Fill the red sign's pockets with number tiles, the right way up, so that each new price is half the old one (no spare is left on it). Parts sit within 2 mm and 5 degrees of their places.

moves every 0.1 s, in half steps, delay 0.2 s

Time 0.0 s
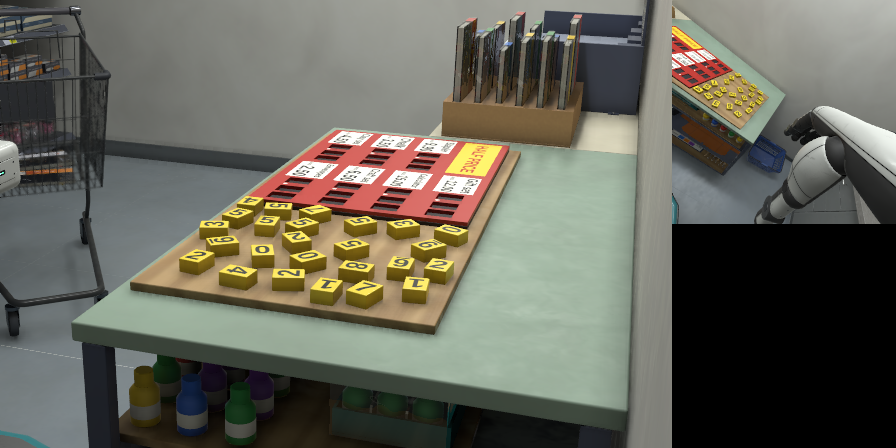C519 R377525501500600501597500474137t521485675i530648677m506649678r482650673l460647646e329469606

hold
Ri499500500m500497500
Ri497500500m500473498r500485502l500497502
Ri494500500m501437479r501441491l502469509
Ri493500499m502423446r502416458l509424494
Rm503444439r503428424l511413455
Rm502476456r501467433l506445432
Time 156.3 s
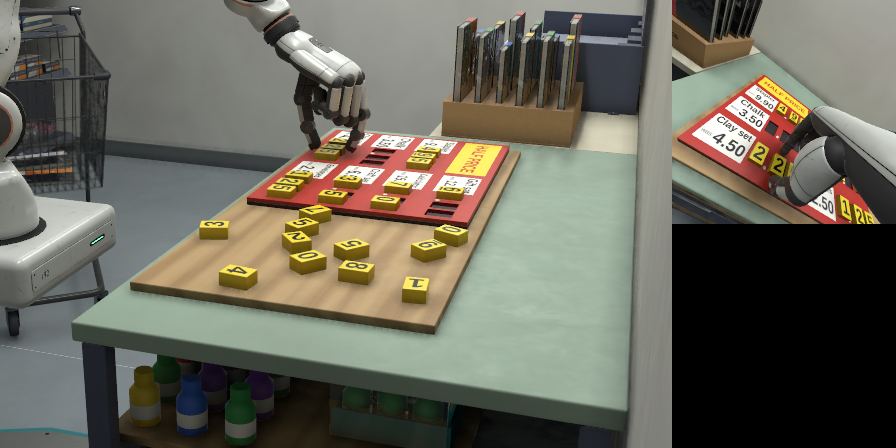C519 R500605661503600499596497471028t521533677i521600678m510563594r486559584l469558576e384498618

R498486498m500499505r500500503l500500502
R498478498m500500503r500500503l501500502
R498472496t500503500i499496500r500498504l501499503
R497468482500504500500i500496499l501499502
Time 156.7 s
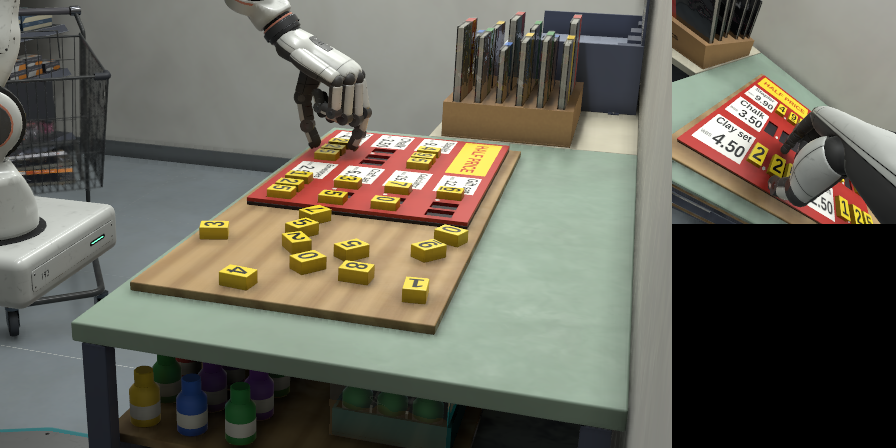C519 R500603660503600499596497471028t521532677i522602678m509562604r486559590l469557582e383498617

R495468460500508500500t501506499i501493498m500500497r500499498l501500498
R493474427500514500500t500499500i500498500m500500501r500499500l501500500
R491482399500518500500t500502500i500497500m500500499r500500499
R490490383500522500500t500504500i500496500m500500496r500501497l500501497
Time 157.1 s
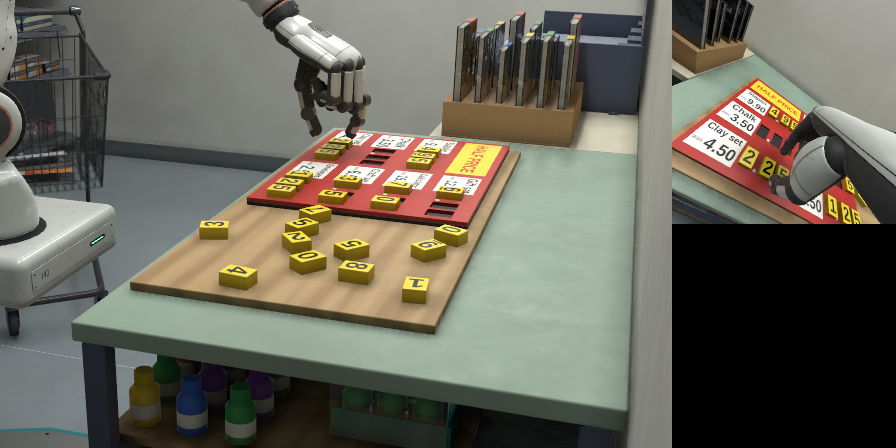C519 R500598658503600499595497469024t521535677i522598678m509562605r486557594l470556584e380497615

R491494377500524500500t500501500i499499500m500500501r500500501l500500501
R491498371498524500500t500501500i500498500m500500502
R489500371498524500500t500498500i499502500r500500503l500500502
R489504373498524500500m500501502r500500501l500500501
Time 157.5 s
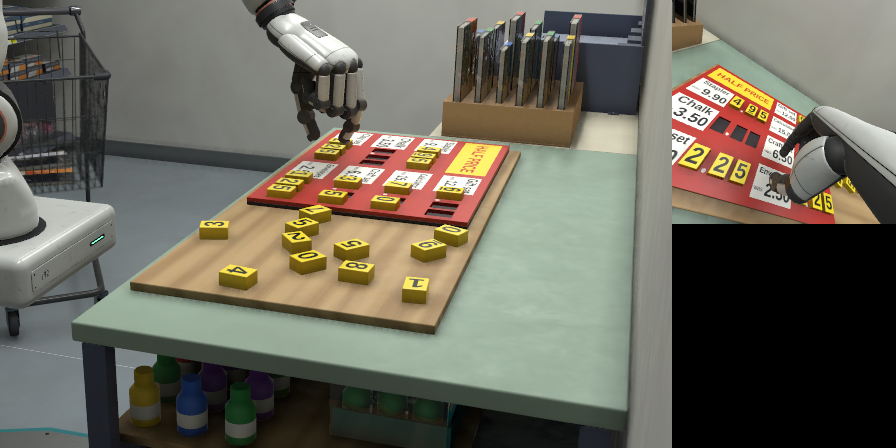C519 R498595633503600500589497454018t522539676i522594678m509562601r486558591l470556582e373496610

R489506373496524500500
R491510373496524500500
R491512375496524500500
R492514387496522500500
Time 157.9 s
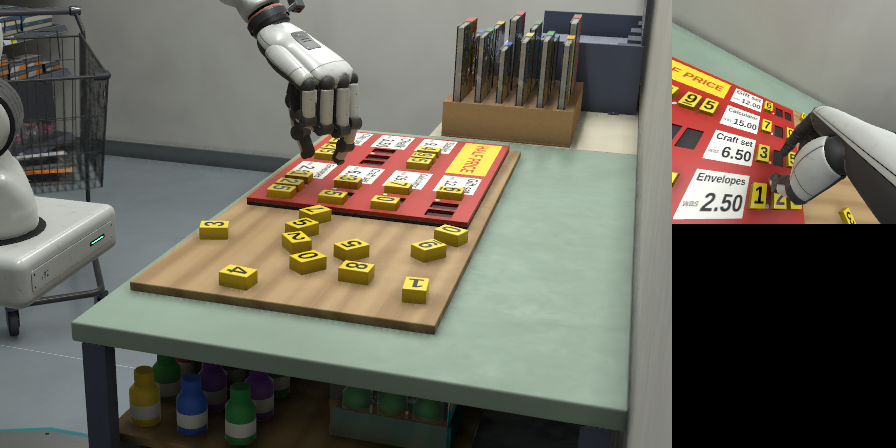C519 R496595609503600500581498441021t521537676i522596678m509562605r486557594l469556584e369496608

R493512409496518500500
R495512437496514500500
R497512462498508500500
R499508482498504500500
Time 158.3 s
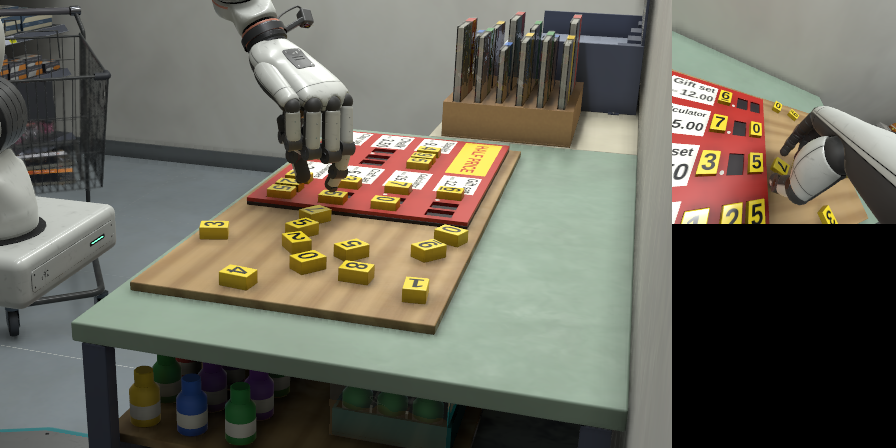C519 R495598582502600499569497428021t521537676i521596678m509562606r486557594l469556585e370496608

hold
hold
R498500500
R498502500
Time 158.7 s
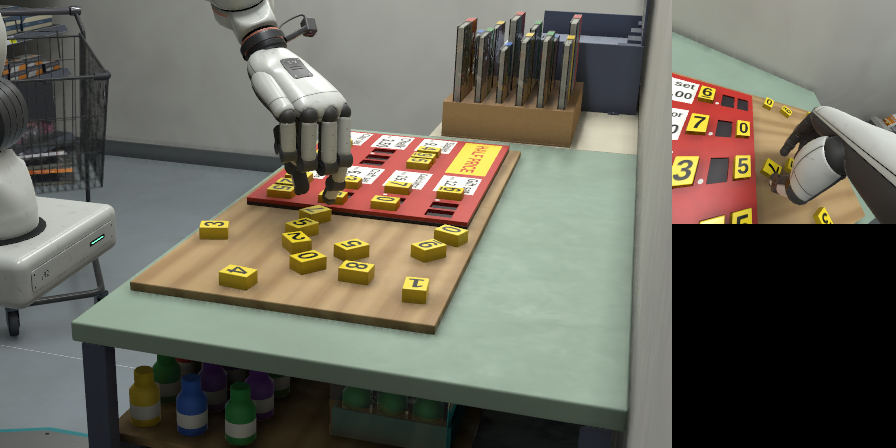C519 R494600577502600498566497425021t521537676i521596678m509562606r486557594l469556585e372496607

R498508500
R498516502500502500500
R498522502
R500522500500502500500t500502500i500499500
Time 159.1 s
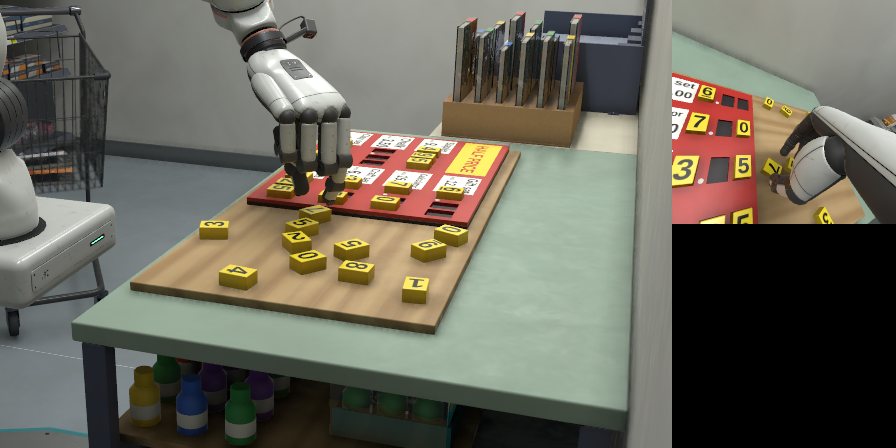C519 R494601577502600498566497425021t521537676i521596678m509562606r486557594l469556585e372496607

R500518498
R498514500t500505499i500496499m500500496r500501497l501500497
R498508500t500503500i500497500m499500500r500500501l501500500
R498504500t499503500i500492500m500500501r500500501
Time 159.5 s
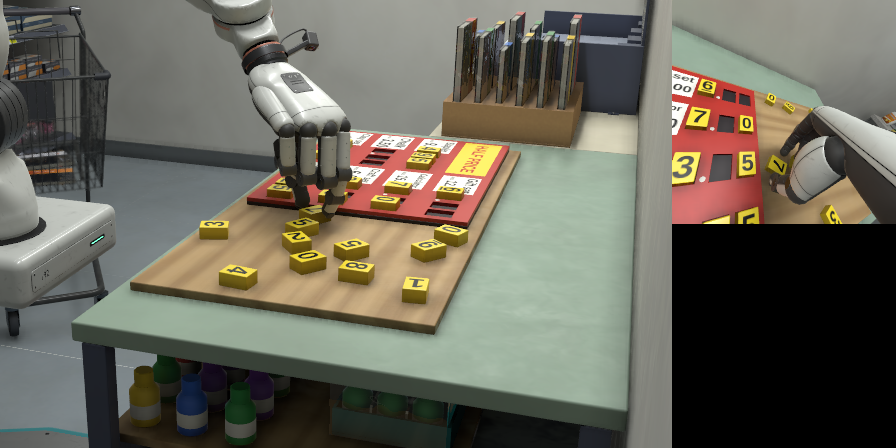C519 R494606577502600498565497424020t522538676i522596678m509562606r486557594l469556585e375497607

Rt500502501i500493501
Rt500503500i500496500m500500501
Rt500503500i500501500
Rt500502499i500497499m500500499r500500499
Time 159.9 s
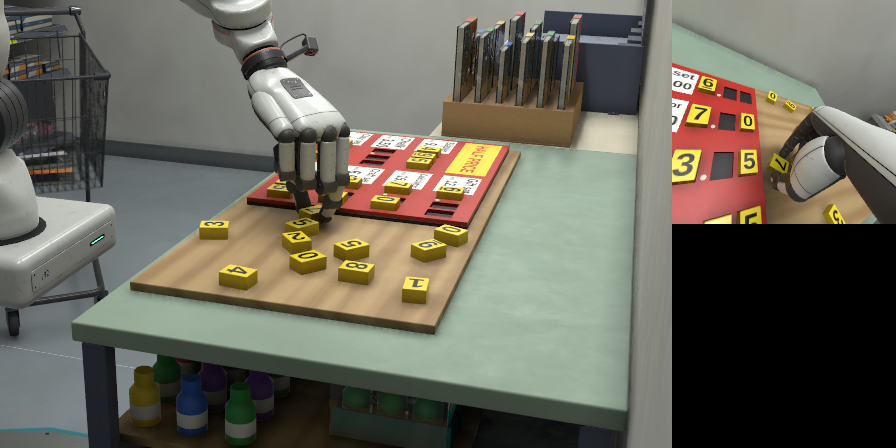C519 R494607577502600498565497424013t521542676i522589678m509562605r486557594l470556584e375497607

Rt501505498i501493498m500499495r500500496l500500496
R498492500l501500496
R498482500m500500495r500500496
R500470500m500500495r500500496l501501496
R500464500500498500500r500500496
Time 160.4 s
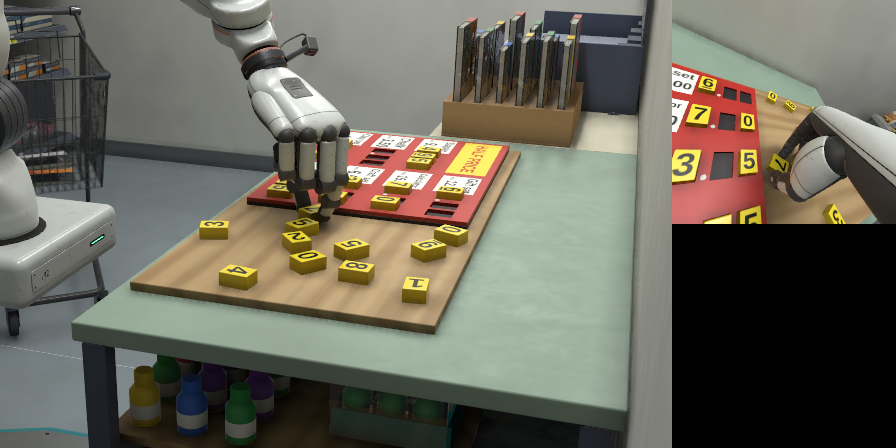C519 R494607577502600498565497424011t522542676i522588678m509561602r486557591l470556582e375497607

R501466508500488500500m500500496r500501496l500501497
R505470520500476500500m500500496r500501496l500501497
R511476539500460500500
R516482555500446500500m500501496r499501497l500501497
